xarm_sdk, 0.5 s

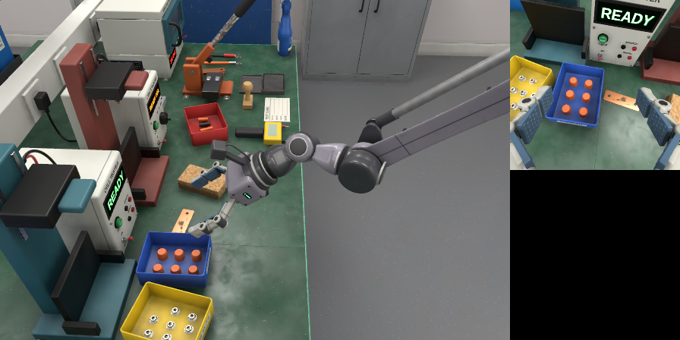R 572 295 939, 53 62 -58, 79 -61 7, 102. Camera 108 560 1505, 55 -50 -67, -67 -74 0
arm.set_servo_cartesian([571.9, 294.7, 939.1, 173.6, -54.0, 57.6])
arm.set_gripper_position(817)

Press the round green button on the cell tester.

arm.set_servo_cartesian([569.9, 292.5, 941.1, 173.7, -53.9, 57.7])
arm.set_gripper_position(849)
